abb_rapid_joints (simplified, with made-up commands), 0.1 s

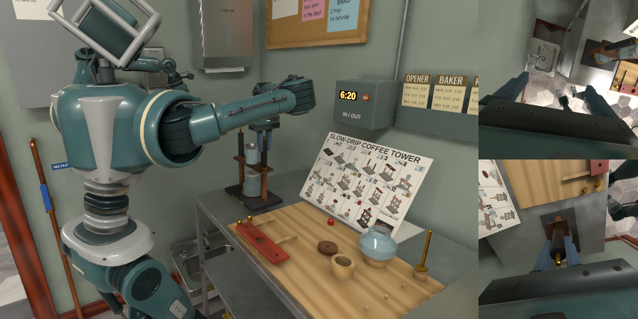R joints 104 37 -103 90 -79 86 165, 503 -181 246, -1 0 -100, -92 40 0, 24. L joints 136 45 -130 97 -60 66 -164, 511 226 348, 24 -19 -95, -40 -91 8, 110. Torso joints 439. Base. Camera -385 -722 566, 76 56 -33, 59 -81 -2
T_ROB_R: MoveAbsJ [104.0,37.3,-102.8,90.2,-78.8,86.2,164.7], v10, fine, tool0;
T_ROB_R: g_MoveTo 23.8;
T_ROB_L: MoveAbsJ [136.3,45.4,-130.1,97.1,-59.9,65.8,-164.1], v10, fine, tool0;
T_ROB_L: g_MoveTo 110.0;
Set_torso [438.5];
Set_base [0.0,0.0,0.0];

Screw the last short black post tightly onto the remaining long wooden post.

T_ROB_R: MoveAbsJ [104.0,37.1,-102.8,90.0,-78.8,86.3,164.7], v10, fine, tool0;
T_ROB_R: g_MoveTo 34.8;
Set_base [0.1,0.1,0.0];
